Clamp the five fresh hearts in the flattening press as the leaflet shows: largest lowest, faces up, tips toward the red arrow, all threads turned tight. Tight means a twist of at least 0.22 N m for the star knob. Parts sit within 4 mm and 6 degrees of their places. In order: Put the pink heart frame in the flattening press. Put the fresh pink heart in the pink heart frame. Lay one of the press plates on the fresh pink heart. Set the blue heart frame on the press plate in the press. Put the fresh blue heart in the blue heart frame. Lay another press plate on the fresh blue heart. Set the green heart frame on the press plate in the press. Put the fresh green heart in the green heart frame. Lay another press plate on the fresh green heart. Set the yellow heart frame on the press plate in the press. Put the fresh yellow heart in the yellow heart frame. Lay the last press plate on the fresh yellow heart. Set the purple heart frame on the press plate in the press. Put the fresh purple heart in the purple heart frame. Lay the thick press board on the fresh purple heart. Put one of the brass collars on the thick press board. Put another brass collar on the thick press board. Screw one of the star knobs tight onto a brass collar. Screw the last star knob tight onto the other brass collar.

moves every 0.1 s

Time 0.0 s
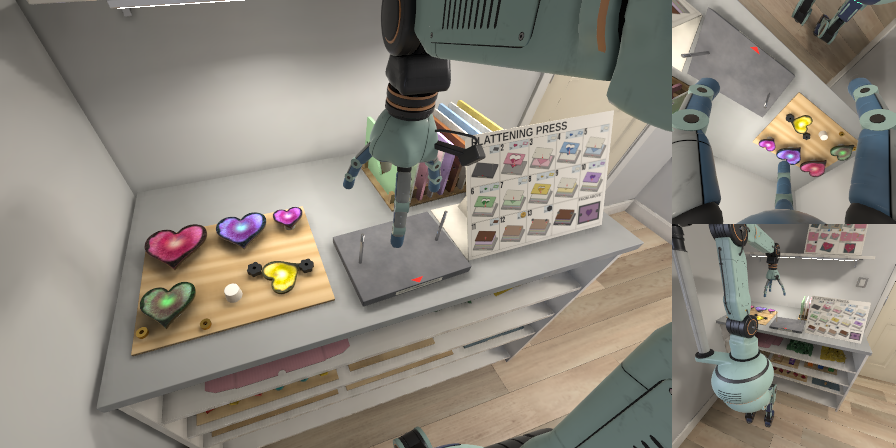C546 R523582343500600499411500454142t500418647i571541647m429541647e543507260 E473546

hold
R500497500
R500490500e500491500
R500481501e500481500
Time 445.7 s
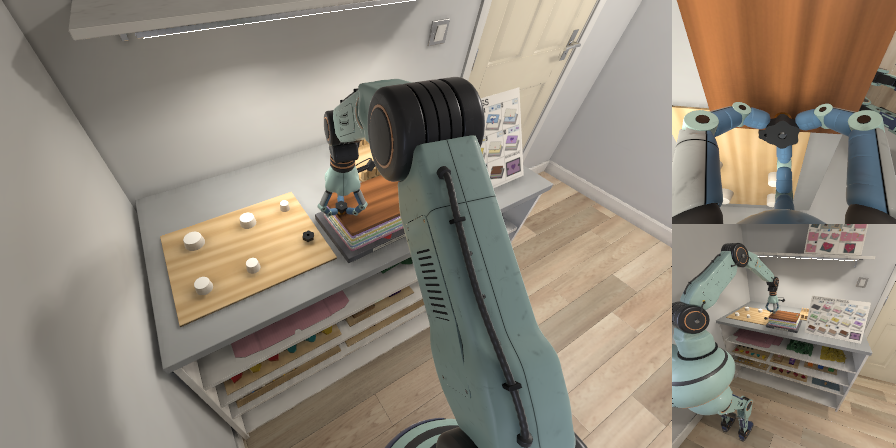C546 R504648405500600500507500400030t500476632i519511631m481512631e524544331 E473546

Rt500511494i486492490m514491491
Rt500512494i484490489m515490490
Rt500514492i482489487m517489488
R500499500500511500500
R500499500500532500500
R500499500500547500500
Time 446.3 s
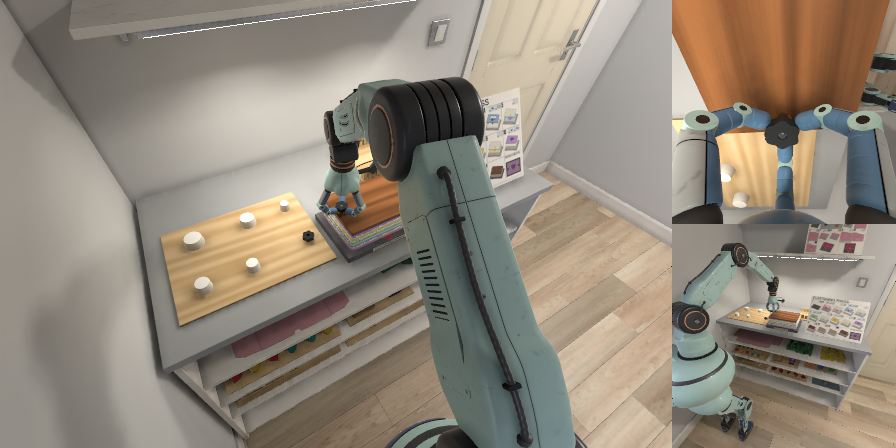C546 R505648406500600501484501401029t500476632i519511631m482512631e524544331 E473546

R500499500500551501500t500512493i485491489m514489490
R500499500500552501500t500514492i483490487m516488488
R500499500500552500500t500515491i481489485m518487486
R501499500500551500500
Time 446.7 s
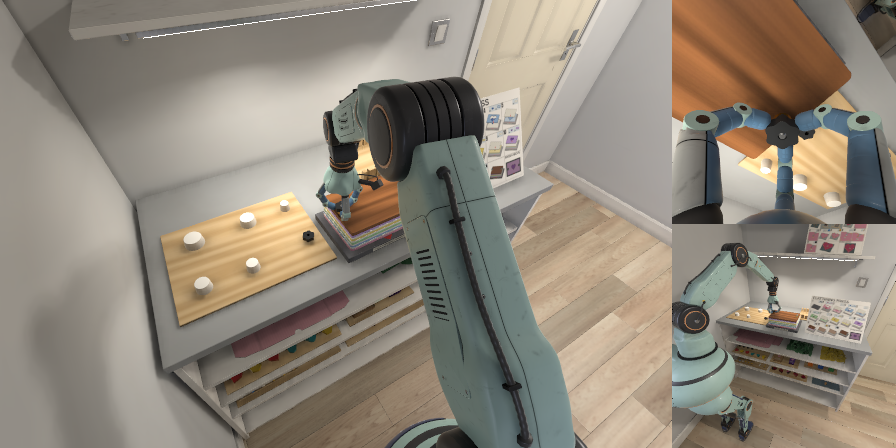C546 R504648406501600501419501441029t500476632i518511631m482512631e524544331 E473546

R501499500500552501500t500512494i485491490m514489490
R501499500500552501500t500511494i486491491m513489491
R501499500499551501500t500512493i484490489m514487489
R501499499499552501500t500514491i482490486m516485486
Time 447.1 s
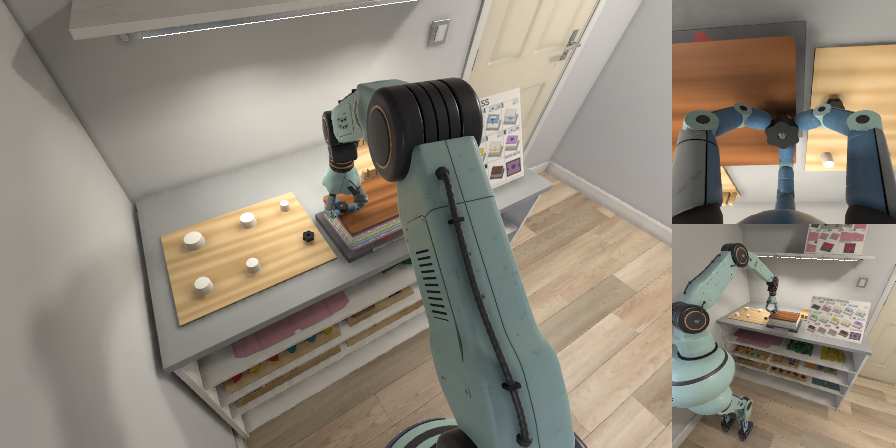C546 R504648406501600500401501515028t500476631i519510631m483514631e524545331 E473546

R502500499500552501500t500515491i480490485m517484485
R502499499500551501500
R502499499500552501500t500514492i481491486
R502499499500552501500
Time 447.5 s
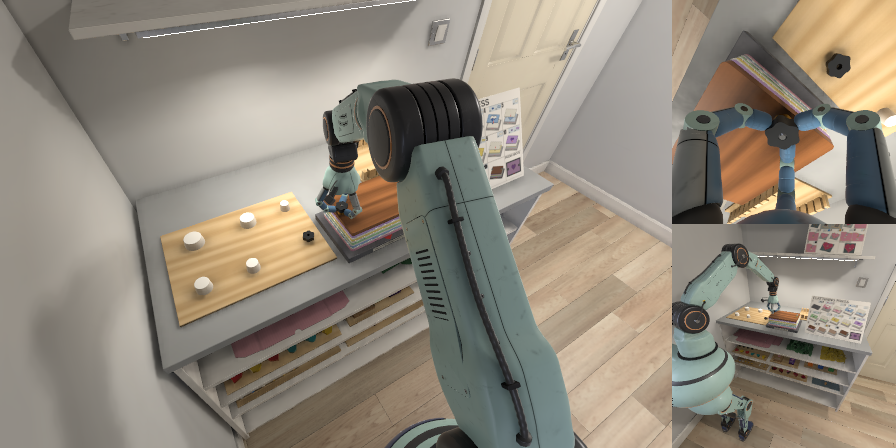C546 R504648406500600500441500581028t500477631i518510631m483514631e524545331 E473546

R502499498500552501500m515482486
R501499498500552501500
R501499498500552501500
R501499498500544501500
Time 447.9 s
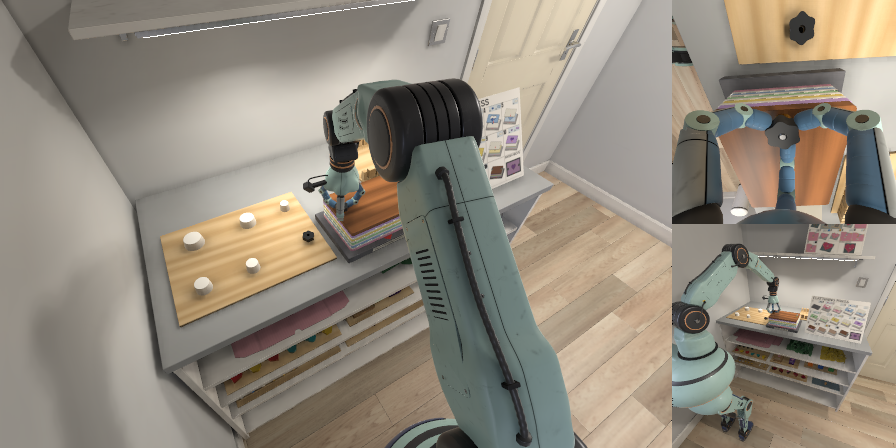C546 R504648406500600500516500599028t500477631i519509631m483514631e524545331 E473546

R501499498500530501500i479492486
R500499497500521501500
R500500499500497500500i479493486m514481486
hold
